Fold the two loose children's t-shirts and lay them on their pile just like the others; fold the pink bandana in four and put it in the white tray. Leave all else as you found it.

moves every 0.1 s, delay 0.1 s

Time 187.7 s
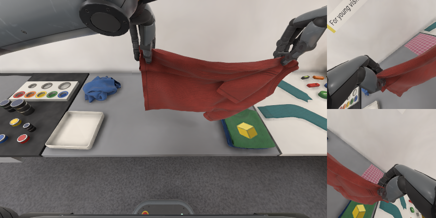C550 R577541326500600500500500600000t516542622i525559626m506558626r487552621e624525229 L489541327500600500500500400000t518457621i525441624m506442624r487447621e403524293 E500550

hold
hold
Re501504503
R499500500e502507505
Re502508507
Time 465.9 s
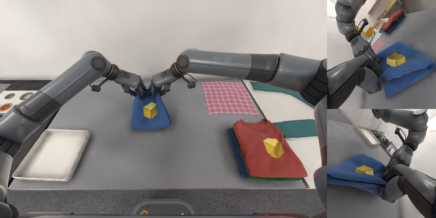C550 R495603359489598516401489495003t518545620i525564625m506564626r486558621e590540300 L468605358509598517401510495000t518456620i525439625m506440624r487445622e392574278 E500550

Lr500502499
R500500500
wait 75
R500500500
R500502501499500500500 L501502501
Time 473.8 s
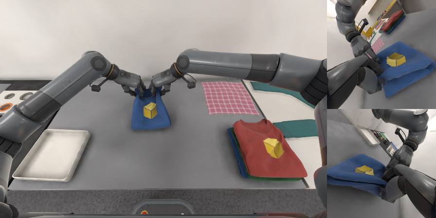C550 R495603359489598516401490495003t518545620i525564625m506564626r487557621e590540299 L468605358509598517401510496000t518456620i525439625m506440624r487446621e392574278 E500550

R500505501498500500500 L501505502498501499500
R500508502497500500500 L502508503497501499500
R500511504497500500500 L502511505496501499500
R500514505496500500500 L503513506495502498500
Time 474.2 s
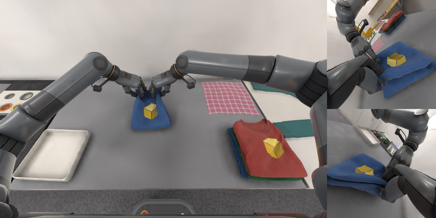C550 R495606360489599513401490496003t518545620i525564625m506564626r487557621e589542300 L468607359510598514401511496000t518456620i525439625m506440624r487446621e393575279 E500550

R500517505494500500500 L503515506494502497500
R500518506494500500500 L503517507494502497500
R500518507495500499500 L503517507495502497500
R500515506495500499500 L503514506496501498500
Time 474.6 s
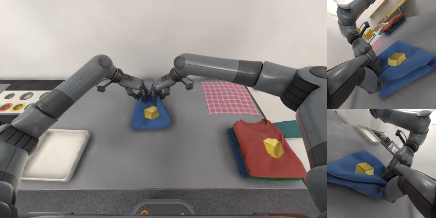C550 R495613362489599505401490496003t518545620i525564625m506564626r487557621e584547302 L470614361515599505401515498000t518456620i525439625m506440624r487446621e398577283 E500550

R500510505496500500500 L503510504496500498500
R500505503 L501505502t502483493i499518494m500508497r500499500
Lt499500500i499507498m500502499r500495500
R500500499500499500500 L500500500500500500500t498511503i500500499m500498500r499493500
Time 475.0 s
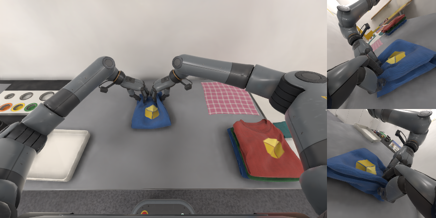C550 R495617364490599500401490497003t518545620i525564625m506564626r487557621e580551304 L471618363517599500401517498001t518457620i525439625m506440625r487445621e402579285 E500550

Lt498512503i500499499r499494500
Lt499512503m500498500
Lt500508501i500497500m500498500r500497500
L499500499i500497500m500497500r500496500
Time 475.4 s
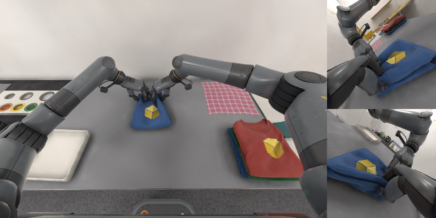C550 R495617364490599500401490496003t518545620i525564625m506564626r487557621e580551304 L471618363517599500401517498014t517469624i525438624m506438625r486438621e402579285 E500550

Lt500501500i500497500
Lm500498500
Lt500502500i500497500m500497500r500498500
L499500500t500503500i500497500m500495500r500497500
L498500500t500502500i500498500m500496500r500498500
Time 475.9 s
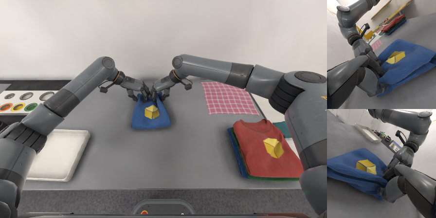C550 R495617364490599500401490496003t518544620i525564625m506564626r487557621e580551304 L470618363517599500401517498020t517472624i525435624m506435624r486434621e402579285 E500550

L498500500t500504500i500496500m500493500r500495500
L498500500t500502500i500498500m500495500r500498500
L497500500t500506500i501494500m500491500r499494500
L496500500t500502500i500498500m500495500r500498500
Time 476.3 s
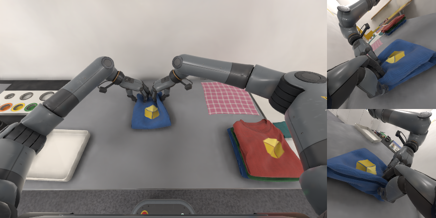C550 R495617364490599500401490496003t518544620i525564625m506564626r487557621e580551304 L469618363517599500401517498029t517476624i526431624m506429624r485430621e402579285 E500550

L495500500t500507500i501493500m500494500r499493500
L494500500t500503500i500498500m500501500r500498500
L495500500t500507500i501494500m500498500r499494500
L495500500t500503500i500498500m500501500r500498500
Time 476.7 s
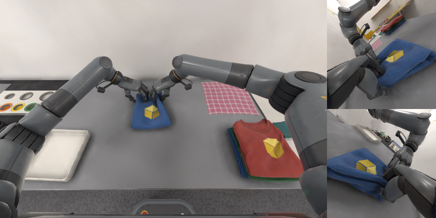C550 R495617364490599500401490496003t518544620i525564625m506564626r487557621e580551304 L467618363517599500401517498040t517481624i526425624m506422625r485425621e401579284 E500550

L496500500t500505500i500495500m500497500r500496500
L497500500
hold
Lm500499500r500499500
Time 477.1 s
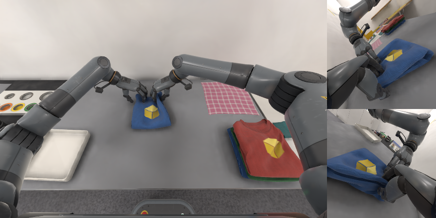C550 R495617364490599500401490496003t518544620i525564625m506564626r487557621e580551304 L466618363517599500401517498048t516486624i526421624m506421625r485421621e400579284 E500550

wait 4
L501501500500501499500
L502504500500501498500
L502507500500500497500
L502508500500500497500
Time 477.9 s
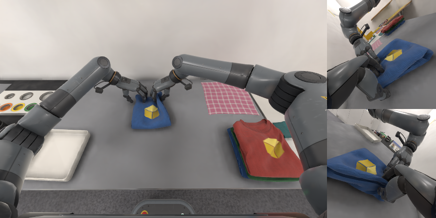C550 R495617364490599500401490496003t518544620i525564625m506564626r487557621e580551304 L466619363518598500402518499050t516487624i527420624m506420625r484420621e401579284 E500550

L502507500500500498500
L502508500499500498500
L502507500t500498500i500501500r500503500
L502506500t501489499i500505500m500503500r500506500
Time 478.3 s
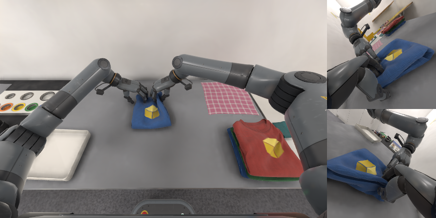C550 R495617364490599500401490496003t518544620i525564625m506564626r487557621e580551304 L467620363521598501402521499051t516488624i527420624m506420625r484420621e401580284 E500550

L503506500t501479497i499510499m500505499
L503505499t503468493i499516497m500509498
R500500501 L503503499t502474493i499515497m500510498r500504500
L503500500t502480493i499515497m500510498r501506500
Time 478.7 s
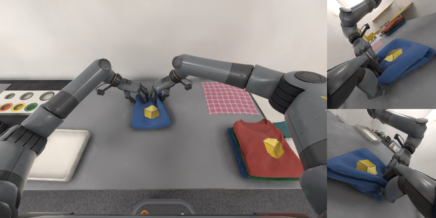C550 R495617364490599500401490496003t518544620i525564625m506564626r487557621e580551304 L467621363522598500402522499025t518469621i526429624m506425624r485426621e402581284 E500550

L502502500t501490497i499511498m500509499r501508500
L502503500t500498501i499507499m500506500r501507500
L502504500t500500501i500506499r501506500
L502504500t500502502i500504500r500505500
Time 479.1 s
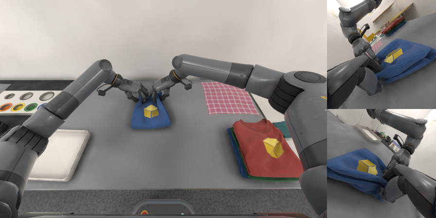C550 R495617364490599500401490496003t518544620i525564625m506564626r487557621e580551304 L469621363522597500403522499003t519456618i525438623m506435623r486433621e402581284 E500550

L503504500t500500501i500504500m500503500r500505500
L503504500t500500501
L502505500t501492498i499507499m500505500r500503500
L502505500t502488495i499509497m500506499
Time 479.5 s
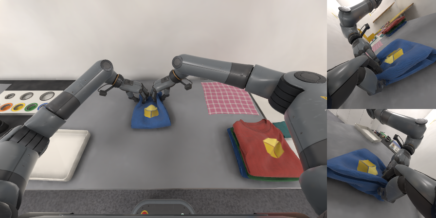C550 R495617364490599500401490496003t518544620i525564625m506564626r487557621e580551304 L470621363523597500403523499004t518459620i525440623m506438623r486439621e403581284 E500550

L503505500t503481491i499513495m500508498r500502500
L503505500t503479490i499515494m500508497r500503499
L503505499t503478489m500508497
L503505499t503477489i499516494m500509497
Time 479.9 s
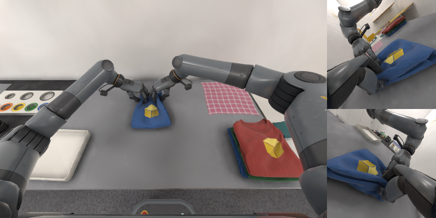C550 R495617364490599500401490496003t518544620i525564625m506564626r487557621e580551304 L471621363523597500403523499001t518458620i525441623m506440623r486441621e403582285 E500550

hold
L503504500t503476489i499517494r500501500
Lt503476488i499518493m500510496r500502500
L502505500t503475488
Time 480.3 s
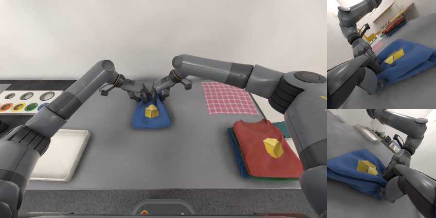C550 R495617364490599500401490496003t518544620i525564625m506564626r487557621e580551304 L471621363523597500403523499001t518458620i525440624m506440624r487443621e403582285 E500550

Li498519492r500502500
Lm500510496
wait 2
R500499500e501495500 L501503499500500502500r500501500
R500497500501501500500 L500500499501500503500
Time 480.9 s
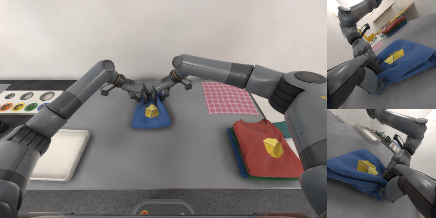C550 R495617364490599500401490496003t518544620i525564625m506564626r487557621e580551304 L472621363523597500403523498001t518458621i525440624m506441624r487445621e403581285 E500550

R500494500502501500500 L499496499502500503500m500511496
R500492499502500500500 L498491498502500504500t504474487r500501500
R500489497503500500500 L497486498503499505500i498520492
R501487497504501500500 L497482497504499505500m500511495r500502500
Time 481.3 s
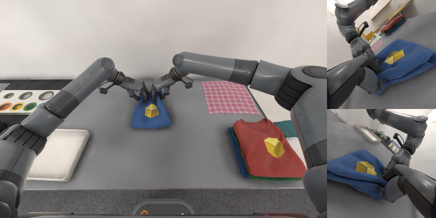C550 R495613363490599503401490497003t518544620i525564625m506564626r487557621e582548303 L471617362518598503402518499001t518458621i525440624m506441625r487445621e402580284 E500550

R501485496504501500500 L498481496505499504500i498521492
R501485494505501500500 L499482495505500502500t504473486m500512495
R501487494505501500500 L498486494504500501500i498521491
R500489495503502500500 L499488494503500501500i498521491r500501500
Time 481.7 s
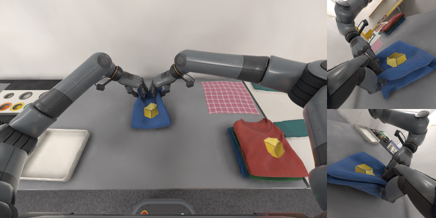C550 R495607362490599510401490498003t518544620i525564625m506564626r487557621e586543302 L470609361513599510401513499001t518458621i525441625m506441625r487447621e398577282 E500550

R500491497502501500500 L499491496503499501500
R500494497502500500500e504492497 L500494497502500501500
R500497498e501493499 L500497498
Re501498499
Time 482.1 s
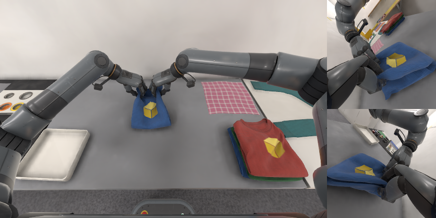C550 R495604360490599514400490498003t518544620i525564625m506564626r487557621e589540300 L469606359511598514401512499001t518458621i525441625m506442625r487447621e395576281 E500550

hold
hold
hold
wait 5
R502501500499500501500 L501501501
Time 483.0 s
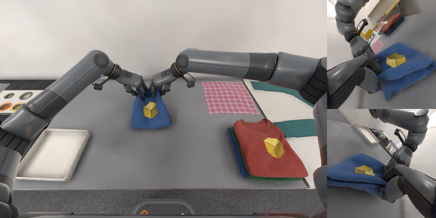C550 R495604360490599514400490498003t518544620i525564625m506564626r487557621e589539300 L469606359511598513401512499001t518458621i525441625m506442625r487447621e395576281 E500550

R503503501499500503500 L503503502499500500500
R504506502498500504500 L506506502498500500500
R505507503497500505500 L507507503497501499500
R506509503496500506500 L508509504496501499500
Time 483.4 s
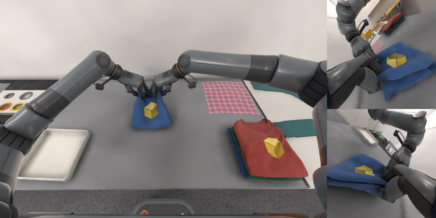C550 R496605361487598512401487499003t518544620i525564625m506564626r487557621e590542300 L471608360512599512401512499001t518458621i525441625m506442625r487447621e397577282 E500550

R507512503495500507500 L508511504496501499500
R507514504495500508500 L508512504496501499500
R507515505496500509500 L508513505496500499500
R506515505496499508500 L507513504496500500500
